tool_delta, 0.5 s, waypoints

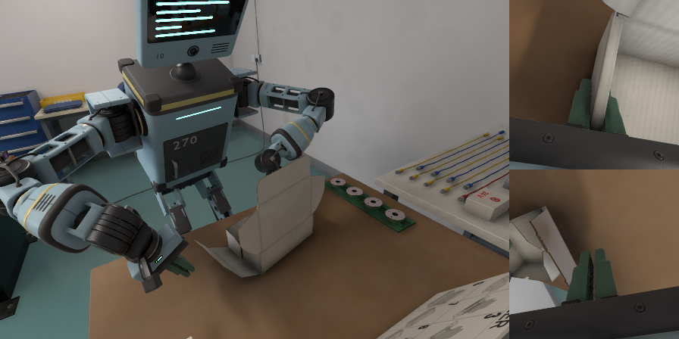R -197 473 441, 36 87 34, -72 49 -49, 5. L 88 551 693, 38 83 -41, -73 0 -69, 9. Base. Camera 575, -4 46 89, 100 9 0

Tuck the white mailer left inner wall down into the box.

R505509517505501484503 L498499509501504500491 B500500500
